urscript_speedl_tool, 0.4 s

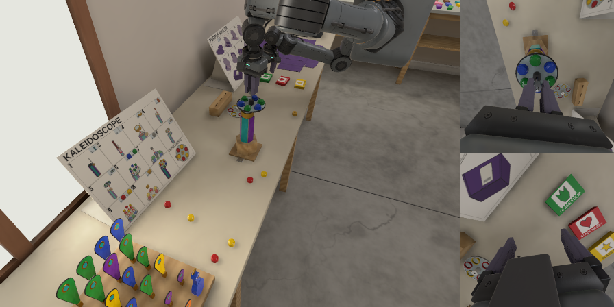R 178 685 1403, -11 98 15, 84 1 55, 94. L 74 513 916, 2 100 5, -79 -2 61, 17. Base. Camera 778, 0 67 74, 100 1 0

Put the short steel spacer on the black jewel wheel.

speedl(in_tool([0.000, 0.000, 0.000, 0.00, 0.00, 0.00]), a=5) # right
rq_move(0) # right
speedl(in_tool([-0.002, 0.002, 0.038, 0.03, 0.10, 0.00]), a=5) # left
rq_move(254) # left
set_base([0.000, 0.000, 0.000])
